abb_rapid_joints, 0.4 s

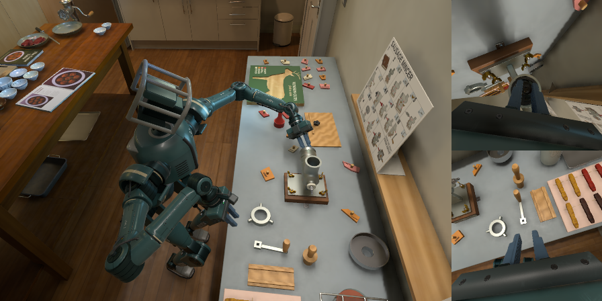R joints 119 63 -89 130 -89 87 60, 407 -214 227, 49 7 -87, 14 -99 0, 23. L joints 72 68 -73 87 -48 42 78, 587 291 138, 56 -71 -44, 74 19 64, 18. Torso joints 308. Base. Camera 597 -687 1118, -27 63 -73, 94 35 -5
T_ROB_R: MoveAbsJ [118.8,63.3,-89.1,130.4,-88.6,86.7,60.3], vmax, fine, tool0;
T_ROB_R: g_MoveTo 23.0;
T_ROB_L: MoveAbsJ [72.3,68.0,-72.6,86.6,-47.7,42.4,77.7], vmax, fine, tool0;
T_ROB_L: g_MoveTo 17.9;
Set_torso [308.5];
Set_base [0.0,0.0,0.0];

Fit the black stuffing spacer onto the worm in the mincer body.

T_ROB_L: MoveAbsJ [73.4,65.6,-73.8,87.9,-50.7,39.6,81.5], vmax, fine, tool0;
T_ROB_L: g_MoveTo 10.4;
